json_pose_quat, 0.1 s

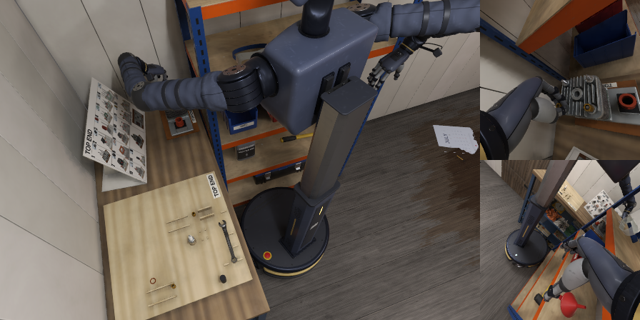R 16 -466 242, 0 0 -100, 13 99 0, 96, tips 15 -12 123, 21 106 124, 4 106 125, -13 107 122, -28 104 102. L 637 272 187, 6 3 -100, -23 97 2, 0, tips 16 -40 124, 23 -50 124, 6 -60 125, -10 -43 56, -22 -42 51. Base. Camera -430 560 1135, 47 -30 -83, -59 -81 -4
{"right": {"position": [0.016, -0.466, 0.242], "rotation": [0.000, -0.066, -0.998, -0.002], "gripper": 0.096, "thumb": [0.015, -0.012, 0.123], "index": [0.021, 0.106, 0.124], "middle": [0.004, 0.106, 0.125], "ring": [-0.013, 0.107, 0.122], "little": [-0.028, 0.104, 0.102]}, "left": {"position": [0.637, 0.272, 0.187], "rotation": [0.030, -0.116, 0.993, 0.013], "gripper": 0.000, "thumb": [0.016, -0.040, 0.124], "index": [0.023, -0.050, 0.124], "middle": [0.006, -0.060, 0.125], "ring": [-0.010, -0.043, 0.056], "little": [-0.022, -0.042, 0.051]}, "base": [0.000, 0.000, 0.000]}

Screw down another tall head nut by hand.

{"right": {"position": [0.017, -0.466, 0.242], "rotation": [0.001, -0.066, -0.998, -0.002]}, "left": {"position": [0.639, 0.272, 0.186], "rotation": [0.030, -0.118, 0.992, 0.013], "thumb": [0.010, -0.054, 0.118], "index": [0.023, -0.051, 0.124], "middle": [0.005, -0.051, 0.121], "little": [-0.021, -0.042, 0.051]}, "base": [0.000, 0.000, 0.001]}
